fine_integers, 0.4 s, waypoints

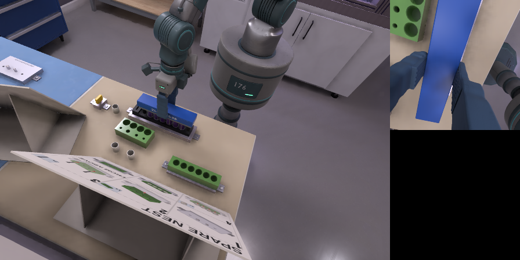R 480 -250 92, 0 0 -100, -99 10 0, 41. Base. Camera 950 -111 605, -61 -5 -79, -26 95 14
48024,-24956,9163,21040,-23316,-36,4087,0,0,0

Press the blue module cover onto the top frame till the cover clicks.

48014,-24928,8513,21045,-23317,-36,3166,18,1,-1
